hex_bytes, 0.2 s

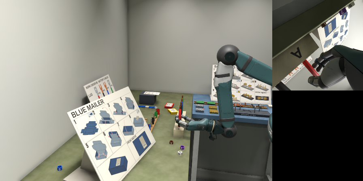R 229 427 1113, -60 -21 77, -79 0 -61, 22, tips 15 28 125, 24 65 126, 7 66 126. Base. Camera 1339, 0 25 97, 100 0 0

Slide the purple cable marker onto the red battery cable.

6E180183D800800800B4B7FF7D88007FF81F80A80181F809800800800
